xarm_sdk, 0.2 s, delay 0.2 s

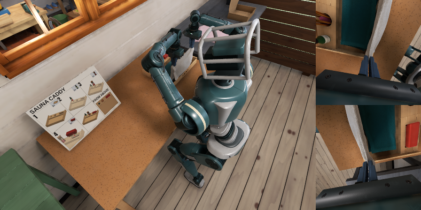R 442 -330 172, -1 0 -100, 99 14 -1, 4. L 409 -95 168, 1 1 -100, -99 -14 -1, 5. Base. Camera -176 598 883, 46 -41 -79, -71 -70 -5
right.set_servo_cartesian([442.5, -329.7, 171.9, -179.7, -0.1, 98.2])
right.set_gripper_position(31)
left.set_servo_cartesian([409.0, -94.9, 167.6, -179.6, 0.3, -81.8])
left.set_gripper_position(36)
base.move(0.0, 0.0, 0.0)

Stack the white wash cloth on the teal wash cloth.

right.set_servo_cartesian([495.7, -322.3, 131.9, -179.8, 0.1, 98.0])
right.set_gripper_position(0)
left.set_servo_cartesian([463.2, -87.6, 129.0, -179.6, 0.4, -81.9])
left.set_gripper_position(0)
